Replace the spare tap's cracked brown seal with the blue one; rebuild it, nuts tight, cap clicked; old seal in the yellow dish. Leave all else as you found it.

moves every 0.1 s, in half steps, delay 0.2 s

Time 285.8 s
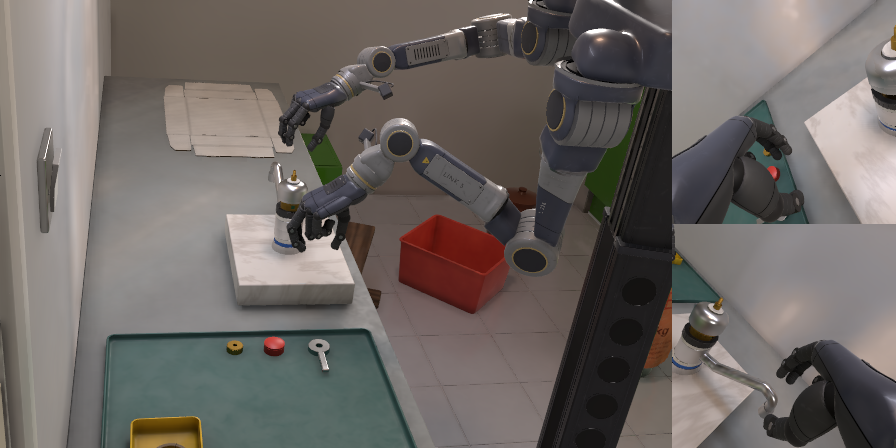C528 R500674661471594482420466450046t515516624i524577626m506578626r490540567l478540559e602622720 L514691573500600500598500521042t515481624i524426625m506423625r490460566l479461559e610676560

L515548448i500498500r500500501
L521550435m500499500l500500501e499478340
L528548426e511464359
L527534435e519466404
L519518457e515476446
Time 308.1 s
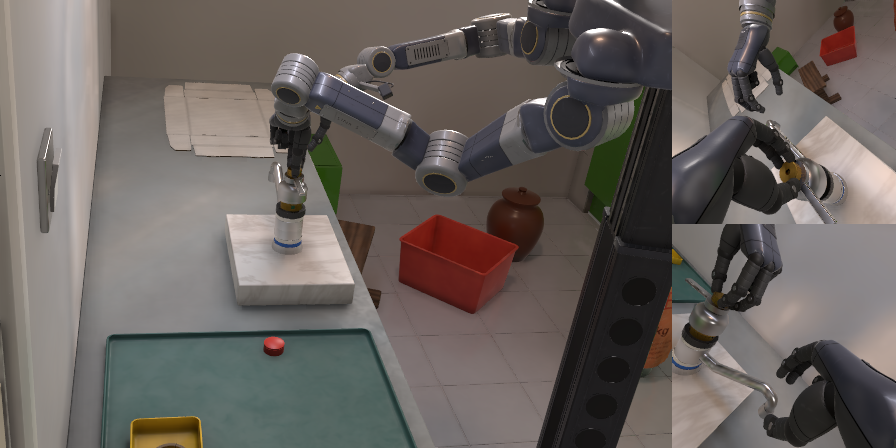C528 R500674660471594482420466450046t515516624i524577626m506578626r490540567l478540559e602622720 L499669618500600500492500400018t517470624i524437625m505436625r490458556l478459551e563646588

L501496497499498498500t499501500i500499500m500499500
L503498497499468498500t499502500i500498500m500497500
L503498497500440500500t499502500i500497500m500497500e544530519
L503500497500410500500i500498500m500498500
L506500498499392498500
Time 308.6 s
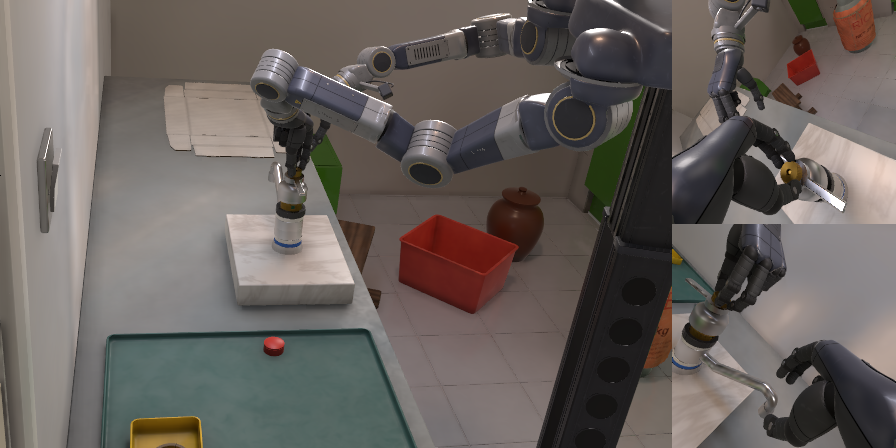C528 R500674661471594482420466450046t515516624i524577626m506578626r490540567l478540559e602622720 L499669618500600500476500403022t516472624i524435625m505434625r490458556l478459551e559643586

L506498498499384498500e589540522
L504498498498384501500l500500501
L502500499498384501500t500501500i500499500r500501504l501502502
L502500499498382501500t499501500l501502505e565508521
L502498499498382501500m501499500r500503504l500501504
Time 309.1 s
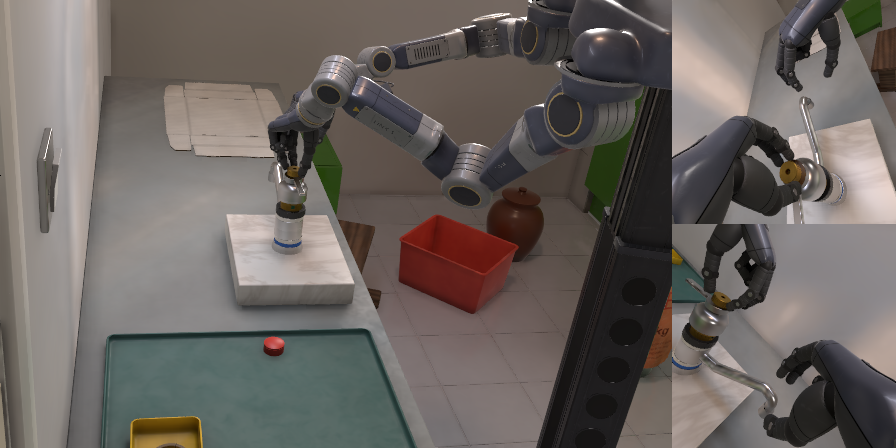C528 R500674661471594482420466450046t515516624i524577626m506578626r490540567l478540559e602622720 L499669617501600500567500425025t516473624i524433625m505432625r490458556l478459551e581654592

L502498499498384501500r500501505l500500503
L500498500498384501500i500499500
L500498500498382501500r500499503l500500502
L500498500497382499500r500500502
L501496497498392501500t500495500i500505500m500505500r500500502l501500503
